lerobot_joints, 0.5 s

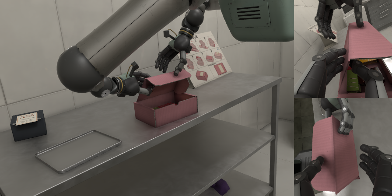R joints 72 43 -79 115 -58 -8 161, 495 -12 992, 15 57 -81, 99 -13 10, 83, tips 0 -54 145, 23 47 147, 0 47 147, -23 47 147. L joints 33 52 -54 94 -35 35 91, 514 84 952, 12 -97 -21, -84 2 -55, 3, tips 0 18 144, 23 -1 145, 0 -3 147, -23 -5 146. Torso joints 792. Base. Camera -317 743 1214, 76 -59 -29, -63 -77 -10
{"right_j1.pos": 72.4, "right_j2.pos": 42.7, "right_j3.pos": -79.2, "right_j4.pos": 115.4, "right_j5.pos": -58.0, "right_j6.pos": -8.2, "right_j7.pos": 160.9, "right_grip.pos": 66, "right_thumb_x.pos": 0.0, "right_thumb_y.pos": -53.7, "right_thumb_z.pos": 144.5, "right_index_x.pos": 23.0, "right_index_y.pos": 47.0, "right_index_z.pos": 146.9, "right_middle_x.pos": 0.0, "right_middle_y.pos": 46.7, "right_middle_z.pos": 146.6, "right_ring_x.pos": -23.0, "right_ring_y.pos": 46.6, "right_ring_z.pos": 146.7, "left_j1.pos": 32.6, "left_j2.pos": 51.8, "left_j3.pos": -54.1, "left_j4.pos": 93.8, "left_j5.pos": -35.2, "left_j6.pos": 34.8, "left_j7.pos": 91.1, "left_grip.pos": 3, "left_thumb_x.pos": 0.0, "left_thumb_y.pos": 18.3, "left_thumb_z.pos": 144.3, "left_index_x.pos": 23.0, "left_index_y.pos": -1.3, "left_index_z.pos": 144.9, "left_middle_x.pos": 0.0, "left_middle_y.pos": -2.9, "left_middle_z.pos": 146.6, "left_ring_x.pos": -23.0, "left_ring_y.pos": -4.7, "left_ring_z.pos": 145.9, "t1.pos": 792.3, "forward.pos": 0.0, "left.pos": 0.0, "turn_left.pos": 0.0}

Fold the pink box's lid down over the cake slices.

{"right_j1.pos": 70.5, "right_j2.pos": 42.7, "right_j3.pos": -79.9, "right_j4.pos": 115.8, "right_j5.pos": -57.3, "right_j6.pos": -9.0, "right_j7.pos": 160.6, "right_grip.pos": 61, "right_thumb_x.pos": 0.0, "right_thumb_y.pos": -46.9, "right_thumb_z.pos": 145.1, "right_index_x.pos": 23.0, "right_index_y.pos": 47.4, "right_index_z.pos": 146.9, "right_middle_x.pos": 0.0, "right_middle_y.pos": 47.0, "right_middle_z.pos": 146.6, "right_ring_x.pos": -23.0, "right_ring_y.pos": 47.2, "right_ring_z.pos": 146.6, "left_j1.pos": 33.6, "left_j2.pos": 52.3, "left_j3.pos": -55.5, "left_j4.pos": 94.2, "left_j5.pos": -35.4, "left_j6.pos": 34.4, "left_j7.pos": 85.8, "left_grip.pos": 5, "left_thumb_x.pos": 0.0, "left_thumb_y.pos": 19.3, "left_thumb_z.pos": 144.3, "left_index_x.pos": 23.0, "left_index_y.pos": -2.4, "left_index_z.pos": 145.0, "left_middle_x.pos": 0.0, "left_middle_y.pos": -4.0, "left_middle_z.pos": 146.6, "left_ring_x.pos": -23.0, "left_ring_y.pos": -5.6, "left_ring_z.pos": 145.9, "t1.pos": 792.2, "forward.pos": 0.0, "left.pos": 0.0, "turn_left.pos": 0.0}
